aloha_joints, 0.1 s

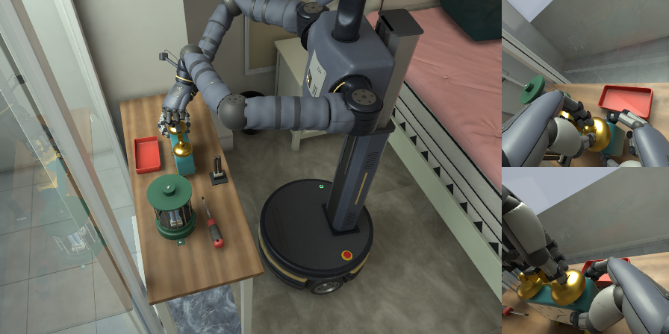R joints 84 47 -118 96 64 10 88, 567 -68 88, -9 88 -46, 99 10 0, 52, tips 16 13 124, 24 80 125, 7 80 125, -10 43 56, -22 42 51. L joints 91 -6 -94 71 61 -108 122, 566 -56 154, 0 0 -100, -65 -76 0, 10, tips 15 -32 124, 24 -56 125, 7 -59 125, -10 -40 64, -21 -39 58. Torso joints 664. Base. Camera 517 990 1124, -13 -63 -77, -98 18 1
[1.581, -0.100, -1.636, 1.242, 1.065, -1.881, 2.134, 0.11, 0.015, -0.032, 0.124, 0.024, -0.056, 0.125, 0.007, -0.059, 0.125, -0.010, -0.040, 0.064, -0.021, -0.039, 0.058, 1.462, 0.820, -2.053, 1.675, 1.118, 0.175, 1.543, 0.54, 0.016, 0.013, 0.124, 0.024, 0.080, 0.125, 0.007, 0.080, 0.125, -0.010, 0.043, 0.056, -0.022, 0.042, 0.051, 0.664, 0.000, 0.000, 0.000]

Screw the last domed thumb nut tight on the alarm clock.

[1.589, -0.049, -1.644, 1.331, 1.038, -1.818, 2.045, 0.00, 0.015, -0.039, 0.122, 0.023, -0.052, 0.124, 0.006, -0.055, 0.124, -0.010, -0.040, 0.061, -0.021, -0.040, 0.056, 1.457, 0.820, -2.047, 1.676, 1.120, 0.170, 1.537, 0.39, 0.016, 0.043, 0.117, 0.023, 0.066, 0.124, 0.006, 0.064, 0.121, -0.010, 0.043, 0.056, -0.022, 0.042, 0.051, 0.664, 0.000, 0.000, 0.000]
